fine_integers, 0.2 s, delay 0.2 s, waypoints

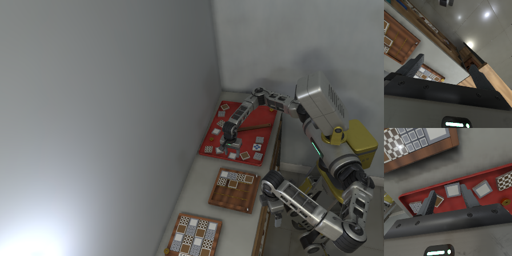R 433 -296 65, 1 0 -100, 81 -58 0, 59. L 402 221 298, 0 0 -100, 0 100 0, 110. Base. Camera 649 830 1466, -2 -71 -71, -97 19 -16
43335,-29599,6523,27935,14308,65,5907,40152,22134,29773,5,-31414,20,11000,0,0,0

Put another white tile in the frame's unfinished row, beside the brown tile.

42640,-32112,6123,27960,14276,52,5907,40180,22203,29751,6,-31417,7,11000,-14,8,0
